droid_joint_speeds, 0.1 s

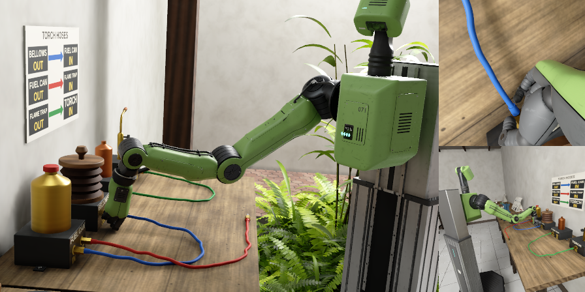R joints 44 22 59 -92 -85, 593 -451 28, -9 -79 -61, 36 54 -76, 13, tips 17 27 107, 17 68 107, 6 43 72, -10 40 64. Torso joints 667. Base. Camera 1266 889 558, -60 -77 -21, -79 60 6

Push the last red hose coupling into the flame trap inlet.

[-0.11, 0.02, 0.28, -0.03, 0.32, 0.81, -0.001, 0.005, -0.015, 0.000, 0.000, 0.000, 0.000, 0.000, 0.000, 0.000, 0.000, 0.000, 0.000, 0.000, 0.000, 0.00]
